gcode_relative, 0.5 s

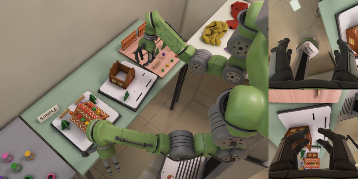R 511 -222 133, 7 25 -97, -96 26 -1, 24, tips 18 -20 147, 18 20 147, -18 20 147, -18 -20 147. L 460 337 135, 0 0 -100, 74 -67 0, 126, tips 18 74 147, 18 -74 147, -18 -74 147, -18 74 147. Base. Camera 236 586 1100, 21 -52 -83, -92 -38 0

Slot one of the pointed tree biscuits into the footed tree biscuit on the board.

T1 G91 G1 X-12.0 Y-131.2 Z-19.8 A4.0 B-0.8 C-1.4 S23.9
T2 G91 G1 X0.0 Y-0.4 Z0.1
